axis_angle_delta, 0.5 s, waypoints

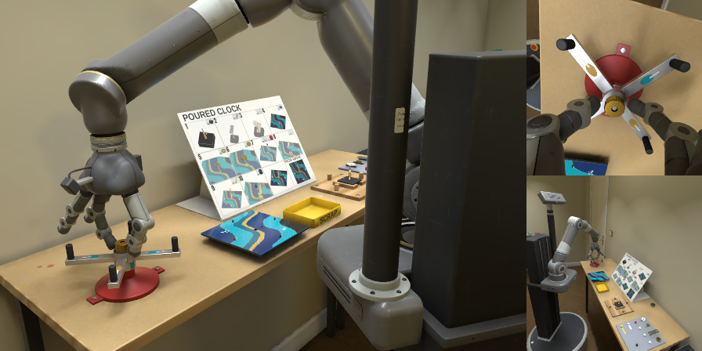R 216 535 954, 0 0 -100, 72 69 0, 37, tips 0 -31 176, 30 125 157, 0 29 178, -30 125 156. Base. Camera -596 473 1315, 92 -24 -30, -26 -97 -2

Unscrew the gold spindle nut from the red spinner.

position: 0.0 0.0 0.0; rotation: 0.00 0.00 -1.00 60.0; gripper: 3.7; thumb: 0.0 0.0 -0.1; index: 0.0 0.0 0.0; middle: 0.0 0.0 0.0; ring: 0.0 0.0 0.0
base: 0.0 0.0 0.0
